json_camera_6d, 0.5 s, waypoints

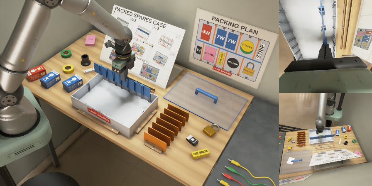R -67 -68 1335, -1 71 70, 56 -58 59, 2. Base. Camera 1016, 1 -72 -70
{"arm": {"position": [-0.067, -0.068, 1.335], "rotation": [-0.827, -0.396, 0.398, 0.562, -0.577, 0.593], "gripper": 0.002}, "base": [0.000, 0.000, 0.000]}

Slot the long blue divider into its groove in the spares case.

{"arm": {"position": [-0.095, -0.017, 1.302], "rotation": [-0.823, -0.402, 0.401, 0.568, -0.569, 0.595], "gripper": 0.000}, "base": [0.000, 0.000, 0.000]}
